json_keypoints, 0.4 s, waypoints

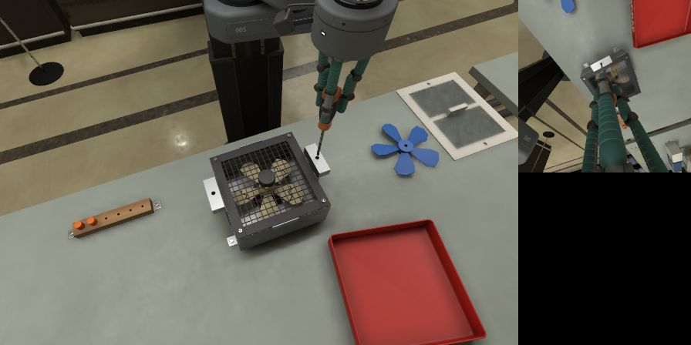R 459 103 283, 0 -1 -100, 89 46 0, 31. Base. Camera 807 -63 687, -50 4 -86, 15 99 -4
{"arm": {"points": [458.8, 103.8, 402.5, 436.4, 91.4, 282.5, 481.6, 114.7, 282.5]}, "base": [0.0, 0.0, 0.000]}

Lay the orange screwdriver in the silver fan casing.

{"arm": {"points": [459.3, 103.4, 384.1, 441.2, 93.2, 264.1, 478.2, 112.3, 264.2]}}
